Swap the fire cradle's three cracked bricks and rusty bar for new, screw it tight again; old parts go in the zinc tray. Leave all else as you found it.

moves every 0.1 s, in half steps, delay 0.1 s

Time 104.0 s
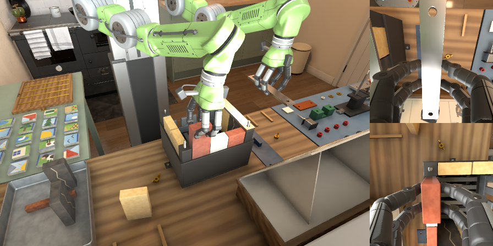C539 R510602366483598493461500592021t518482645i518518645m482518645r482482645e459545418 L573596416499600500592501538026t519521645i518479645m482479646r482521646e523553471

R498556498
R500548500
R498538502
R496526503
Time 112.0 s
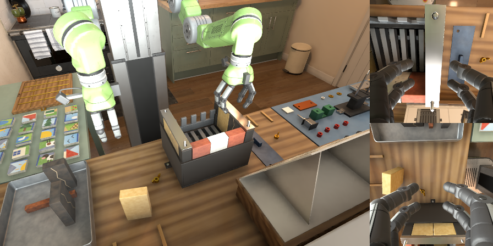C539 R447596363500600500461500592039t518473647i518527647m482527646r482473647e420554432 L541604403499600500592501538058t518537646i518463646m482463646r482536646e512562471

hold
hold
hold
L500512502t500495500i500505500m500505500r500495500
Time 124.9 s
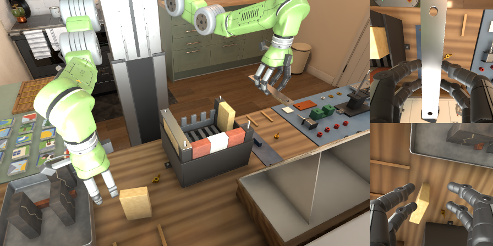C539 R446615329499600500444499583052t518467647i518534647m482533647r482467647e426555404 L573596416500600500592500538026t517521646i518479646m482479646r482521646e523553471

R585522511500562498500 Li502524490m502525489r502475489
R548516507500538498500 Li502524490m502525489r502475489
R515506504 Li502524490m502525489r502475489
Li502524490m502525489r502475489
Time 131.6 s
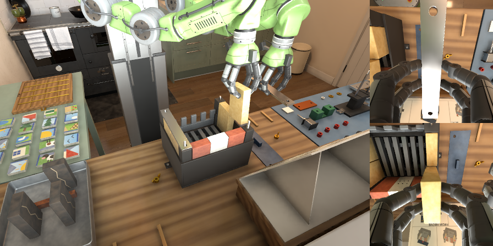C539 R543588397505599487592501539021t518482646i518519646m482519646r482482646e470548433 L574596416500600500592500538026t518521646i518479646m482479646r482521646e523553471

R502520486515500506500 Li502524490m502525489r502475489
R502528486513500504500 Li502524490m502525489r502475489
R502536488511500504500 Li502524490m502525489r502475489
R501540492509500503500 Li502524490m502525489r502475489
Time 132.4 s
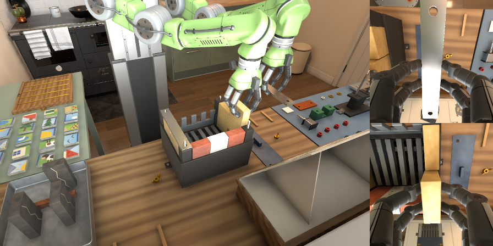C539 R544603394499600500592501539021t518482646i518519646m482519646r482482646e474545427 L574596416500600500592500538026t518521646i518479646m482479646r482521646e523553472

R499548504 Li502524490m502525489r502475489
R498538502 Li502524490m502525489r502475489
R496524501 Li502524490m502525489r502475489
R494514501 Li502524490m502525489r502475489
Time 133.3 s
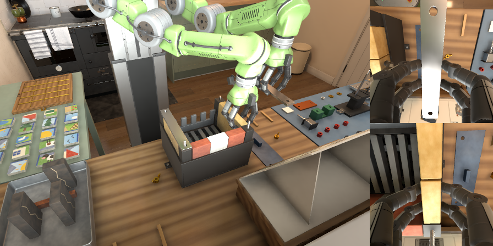C539 R545617394499600500592501539021t518482646i518519646m482519646r482482646e474547427 L574596416500600500592500538026t518521646i518479646m482479646r482521646e523553471

Li502525490m502525489r502475489
R496494501 Li502525490m502525489r502475489
Li502524490m502525489r502475489
R494494501 Li502524490m502525489r502475489
Li502524490m502525489r502475489
Li502524490m502525489r502475489
Li502524490m502525489r502475489
R496498501t500509497i500486496m500486495r500513496 Li502524490m502525489r502475489
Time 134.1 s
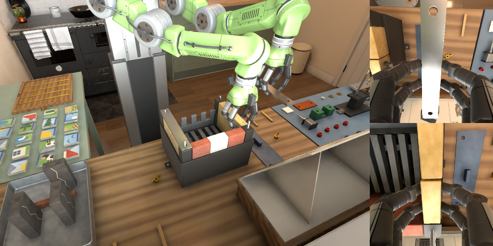C539 R544617394500600500592501539021t518482646i518519646m482519646r482482646e474547427 L574596416500600500592500538026t518521646i518479646m482479646r482521646e523553471

Rt500500501i500499500m500499500r500501500 Li502524490m502525489r502475489
Rt500499500i500501500m500501500r500499500 L496494501i502524490m502525489r502475489
Rt500499500i500501500m500501500r500499500 Li502524490m502525489r502475489
R490476502t500499499i500502499m500502499r500499499 Li502524490m502525489r502475489
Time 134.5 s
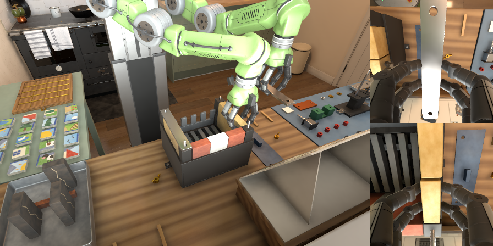C539 R544617394500600500592500539025t518480647i518521647m482521647r482480647e474547427 L574596416500600500592500538026t518521646i518479646m482479646r482521646e523553471

R482438499t500498499i500502499m500502499r500498499 Li502524490m502525489r502475489
R454416491t500494500i500506500m500506500r500494500 L475496494i502524490m502525489r502475489
R416420479 L434496478i502524490m502525489r502475489
R384442469r500495501 L397500461i502524490m502525489r502475489
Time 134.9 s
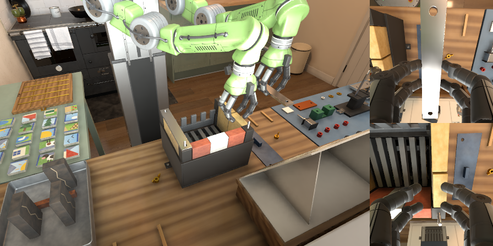C539 R539605392500600499592500539033t518476646i518524646m482524646r482476646e471549427 L571596415500600500592500538026t518521646i518479646m482479646r482521646e522553471

R369462464t500498500 L377506450i502524490m502525489r502475489
R365480462 L379516452i502524490m502525489r502475489
R365490462 L397526459500498500500i502524490m502525489r502475489
R367496462 L431522472i502524490m502525489r502475489
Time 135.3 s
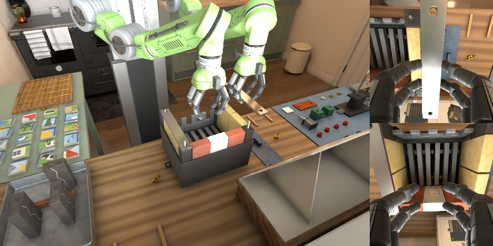C539 R513597385501600499592499539038t518473646i518527646m482527646r482473647e454557427 L547599405501600500592499538026t518521646i518479646m482479646r482521646e514556472

R369498462 L468510489i502524490m502525489r502475489
R367498464 L492500499i502524490m502525489r502475489
R365496464 Li502524490m502525489r502475489
R371496465 Li502524490m502525489r502475489
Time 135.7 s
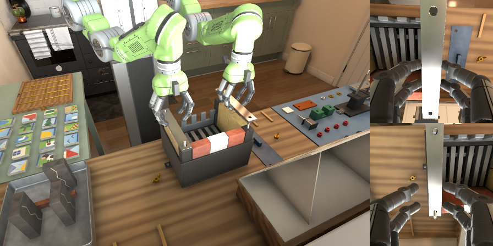C539 R487597377501600499592499539038t518473646i518527646m482527646r482473647e438560429 L541602402500600500592500539026t518521646i518479646m482479646r482521646e511559471

R384498467 Li502524490m502525489r502475489
R413500477 Li502524490m502525489r502475489
R456500489 Li502524490m502525489r502475489
Li502524490m502525489r502475489
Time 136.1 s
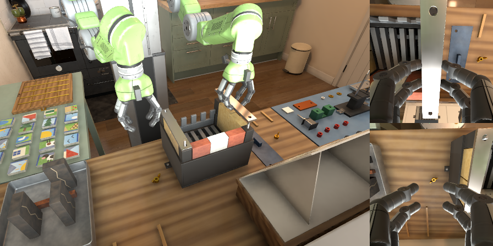C539 R466596371501600500592500539038t518473646i518527646m482527646r482473647e427560432 L541601402500600500592500539026t518521646i518479646m482479646r482521646e511559471

Li502524490m502525489r502475489
Li502524490m502525489r502475489
R498498502500500500500 Li502524490m502525489r502475489
Li502524490m502525489r502475489
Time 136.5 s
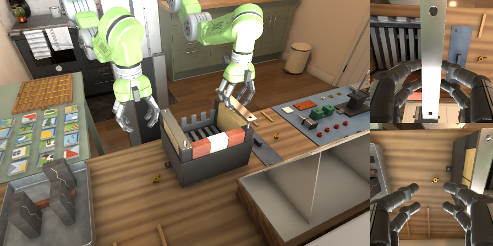C539 R466596370500600500592500539038t518473646i518527646m482527646r482473647e426560432 L541602402500600500592500539026t518521646i518479646m482479646r482521646e511559471

L498498502500502500500i502524490m502525489r502475489
L498504502i502524490m502525489r502475489
R498500502 L498506502i502524490m502525489r502475489
L498506502i502524490m502525489r502475489
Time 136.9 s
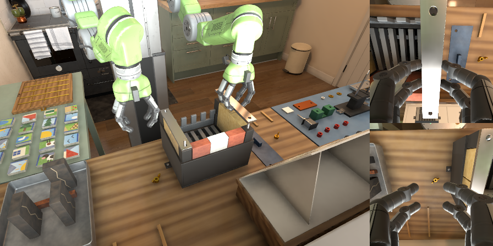C539 R466596370500600500592500539038t518473646i518527646m482527646r482473647e426560432 L541603403500600500592500538026t518521646i518479646m482479646r482521646e511560471

L500506502i502524490m502525489r502475489
L498506502i502524490m502525489r502475489
Li502524490m502525489r502475489
Li502524490m502525489r502475489
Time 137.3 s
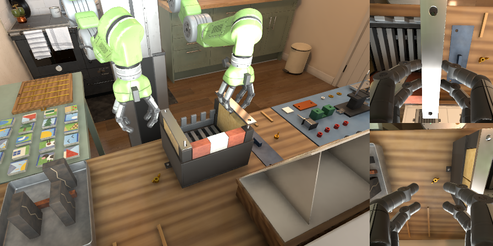C539 R466596370500600500592500539038t518473646i518527646m482527646r482473647e426560432 L541604403500600500592500538026t518521646i518479646m482479646r482521646e511561471

Li502524490m502525489r502475489
R498498502 Li502524490m502525489r502475489
Li502524490m502525489r502475489
Li502524490m502525489r502475489
L500496502i502524490m502525489r502475489
Li502524490m502525489r502475489
Li502524490m502525489r502475489
Li502524490m502525489r502475489
Li502524490m502525489r502475489
Li502524490m502525489r502475489
L498500502i502524490m502525489r502475489
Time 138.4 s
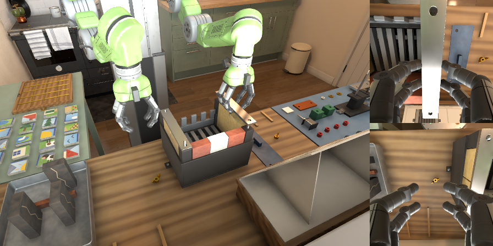C539 R466596370500600500592500539038t518473646i518527646m482527646r482473647e426560432 L541604403500600500592500538026t518521646i518479646m482479646r482521646e511561471

L498508502i502524489m502525489r502475489
L498516502i502524489m502525489r502475489
L498516502i502524490m502525489r502475489
L498516502i502525490m502525489r502475489
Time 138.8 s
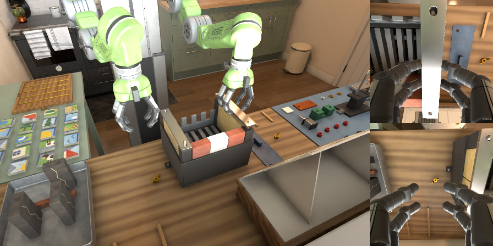C539 R466596370500600500592500539038t518473646i518527646m482527646r482473647e426560432 L541607403500600500592500538026t518521646i518479646m482479646r482521646e511562472

L498512502i502525490m502526489r502475489
L498508502i502525490m502526489r502475489
Li502525489m502526489r502475489
Li502525489m502525489r502475489
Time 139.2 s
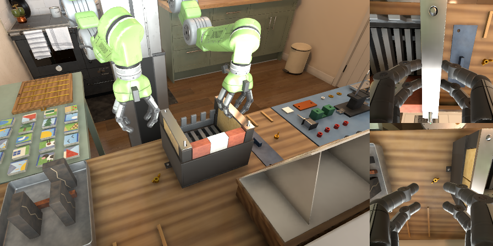C539 R466596370500600500592500539038t518473646i518527646m482527646r482473647e426560432 L541610403500600500592500538026t518521646i518479646m482479646r482521646e511564472

Li502525490m502525489r502475489
Li502525490m502525489r502475489
L498500502t500492498i501513496m501513496r501487496
Lt500501500i500501500m500501500r500499500
L498500502i500499500m500499500r500501500
L498500502t500501500i500498500m500499500r500501500
L507480503t500501500i500498500m500498500r500501500
L519448503t500502500i500498500m500498500r500502500
L545446505t500506500i500494500m500493500r500506500
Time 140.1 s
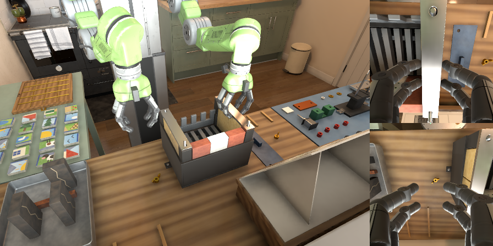C539 R466596370500600500592500539038t518473646i518527646m482527646r482473647e426560432 L542609403500600500592500538031t518524646i518476646m482476647r482524646e511563472

L578478508
L597522511
L599554509m500498500r500502500
L586576509
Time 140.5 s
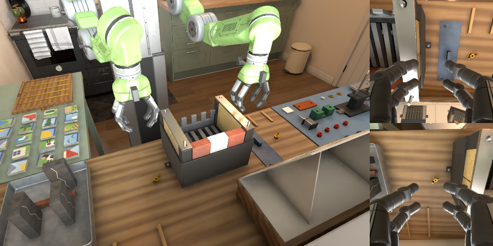C539 R466596370500600500592500539038t518473646i518527646m482527646r482473647e426560432 L555604404500600500592500538042t518529646i518471646m482470647r482529646e517560468

L566592508
L543602505498498498500
L519610503
L505606503
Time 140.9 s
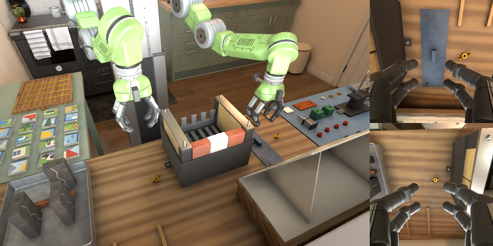C539 R466596370500600500592500539038t518473646i518527646m482527646r482473647e426560432 L570623405499600501592501539043t518530646i518470646m482470647r482530646e524565466

L498590502
L498562500
L496530501
hold
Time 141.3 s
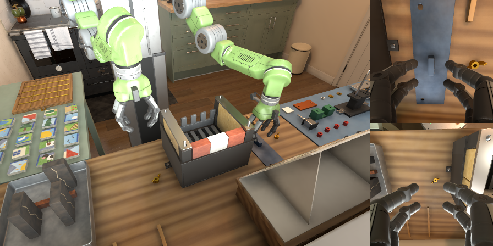C539 R466596370500600500592500539038t518473646i518527646m482527646r482473647e426560432 L571641405499600501592500539043t518530646i518470646m482470647r482530646e524570466

hold
hold
hold
L498508500t500498500i500502500m500503500r500498500
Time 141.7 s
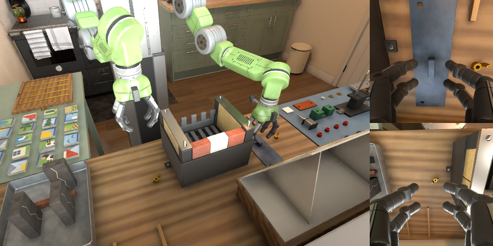C539 R466596370500600500592500539038t518473646i518527646m482527646r482473647e426560432 L571642405500600500592500539043t518530646i518470646m482470647r482530646e524570466

L500518500t500492500i500508500m500508500r500492500
L500524500t500488500i500511500m500512500r500489500
L500524500t500488500i500511500m500512500r500489500
L498524500t500489500i500512500m500512500r500488500
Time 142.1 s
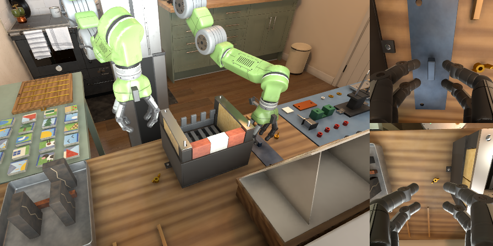C539 R466596370500600500592500539038t518473646i518527646m482527646r482473647e426560432 L571645405500600500592500539030t518522647i518476646m482476647r482524646e524570465

L498518500t500497499i500505499m500505498r500495499
L496512503t500487494i500519492m500520491r500481492
Lt500478489i500531483m500531483r500469483
Lt500472485i500537477m500537477r500463477
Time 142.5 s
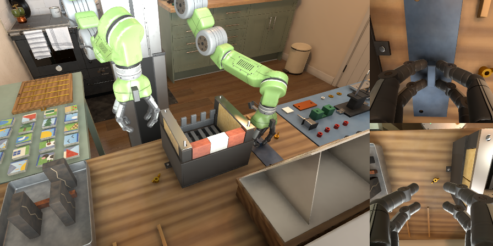C539 R466596370500600500592500539038t518473646i518527646m482527646r482473647e426560432 L571650405500600500592500539010t518513645i518487645m482487645r482513645e525571465

Lt501472484i500537476m500537476r500462475
Li500537475m500537475
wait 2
L498486502
L498470502
L500436498
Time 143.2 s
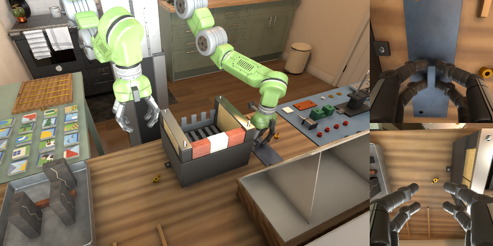C539 R466596370500600500592500539038t518473646i518527646m482527646r482473647e426560432 L571650405500600500592500539007t519511645i518488645m482488644r482512645e525571465

L502404498500500498500
L500380498
L498360500
L498354498
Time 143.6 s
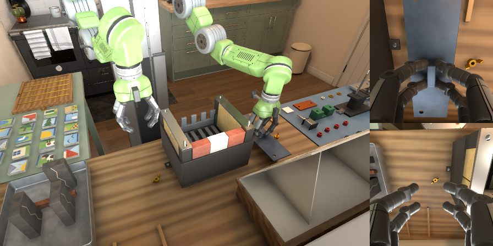C539 R466596370500600500592500539038t518473646i518527646m482527646r482473647e426560432 L571634405500600500592500539007t519511645i518488645m482488644r482512645e523569466

L493360495500494500500
L471376480500472500500t500473484m500537477r500463476
Re502502498 L444392466500450500500e490454475
L424422455500432500500e482468474
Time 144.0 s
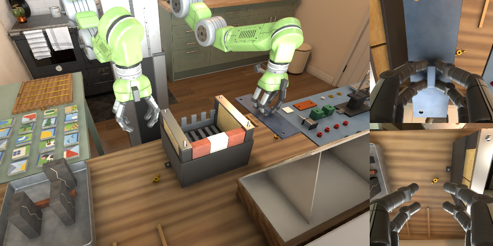C539 R466596370500600500592500539038t518473646i518527646m482527646r482473647e426560432 L569608404500600500589500546007t519511645i518488645m482489644r482512645e524561465

L415446450500424500500e479484469
L409468449500420502500i500537476e477496467
L411474449500420500500e475490469
L413482451500422500500t500474485i500536477m500536477r500464477e473486470
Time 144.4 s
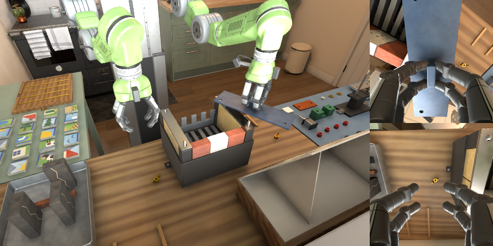C539 R466596370500600500592500539038t518473646i518527646m482527646r482473647e426560432 L553597394500600500555500584007t518511645i518488645m482489645r482512645e519558460

L414484453498422500500e475486469
L412488453498420500500e475490469
L414494455498422500500m500535478e475496467
L423502459498430500500
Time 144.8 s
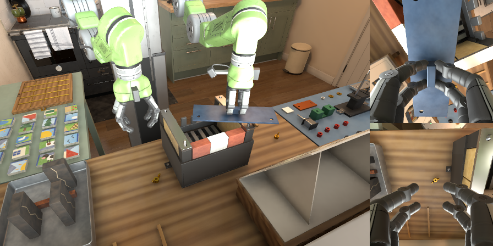C539 R466596370500600500592500539038t518473646i518527646m482527646r482473647e426560432 L535596384501600501502499600007t518511645i518488645m482489645r482512645e513556454

L436510465498442500500
L462506480498466500500
hold
L501492504498498502500
